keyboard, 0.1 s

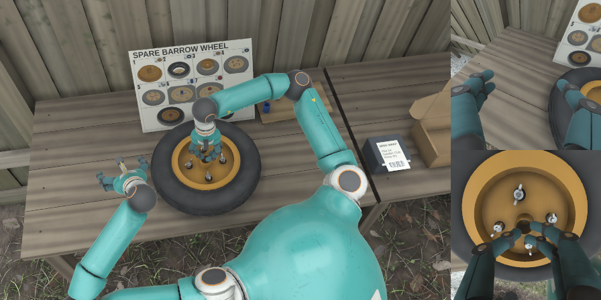R -48 1133 717, 0 100 -1, 100 0 6, 8, tips 0 -16 145, 12 14 147, -12 4 144. L -291 1046 613, -43 58 69, 85 1 52, 105, tips 0 62 145, 12 -60 147, -12 -60 147. Base. Camera 1246, 1 84 55, 100 -1 0

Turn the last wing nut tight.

R> a8 r1 s2 q10 x1
